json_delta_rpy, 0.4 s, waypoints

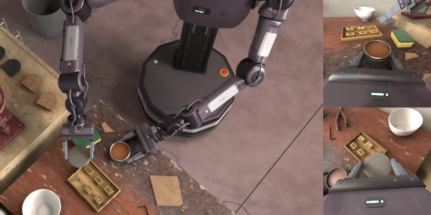R 678 -396 836, 69 13 -71, 18 -98 0, 82. L 612 -235 778, 50 -78 -37, -84 -53 0, 74. Camera 1192 -141 2556, -40 1 -92, -14 99 7

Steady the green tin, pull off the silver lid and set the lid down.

{"right": {"position": {"x": 27.3, "y": -72.2, "z": -15.1}, "rotation": {"roll": -0.1, "pitch": -0.2, "yaw": -11.9}, "grip": 0.65}, "left": {"position": {"x": -0.5, "y": -0.1, "z": -2.4}, "rotation": {"roll": 0.6, "pitch": 0.4, "yaw": -0.2}, "grip": 0.58}}
